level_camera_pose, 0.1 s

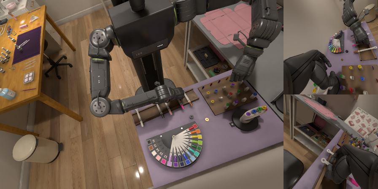R 47 784 410, -7 98 16, 93 1 35, 0, tips 15 29 90, 15 47 92, 5 36 58, -8 34 52, -18 34 47. L 290 599 374, 0 100 0, 59 0 81, 7, tips 14 -25 91, 15 -53 92, 6 -36 63, -8 -34 55, -18 -33 50. Base. Camera 809, -18 86 48, 98 20 0
R512696352493598516593501535000t500500500i500500500m500500500r500500500l500500500 L572650343500600500559500581007t500500500i500500500m500500500r500500500l500500500 B500500500

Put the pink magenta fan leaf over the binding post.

R512693352493598516593501536000t500503499i500498499r499499500 L572650343500600500559500581006l500500499
